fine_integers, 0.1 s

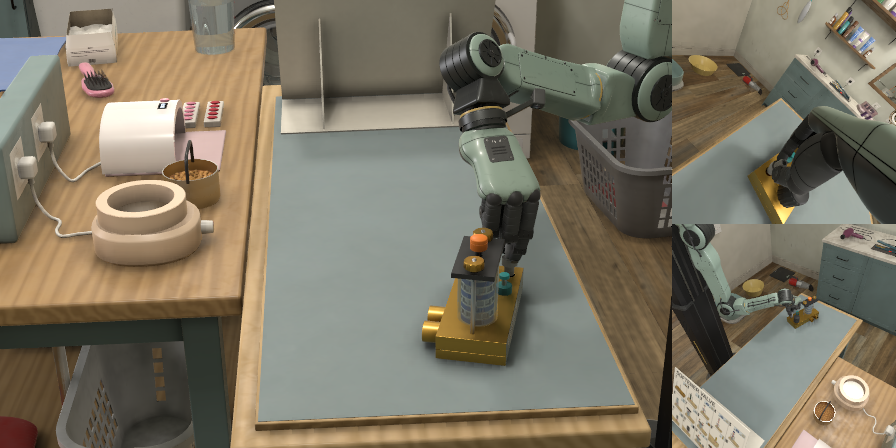R 433 208 92, 2 2 -100, 9 100 3, 1, tips 20 40 148, 22 67 150, 8 54 76, -14 51 68. Base. Camera 1059 1447 808, -26 -86 -44, -95 31 -3
43340,20792,9210,1345,31229,395,121,1960,4018,14822,2184,6700,14958,797,5397,7553,-1356,5139,6754,0,0,0

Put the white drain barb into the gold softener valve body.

43290,20788,9052,1337,31224,403,0,2128,5446,14396,2372,5342,14452,794,5393,7535,-1351,5055,6809,-4,0,1
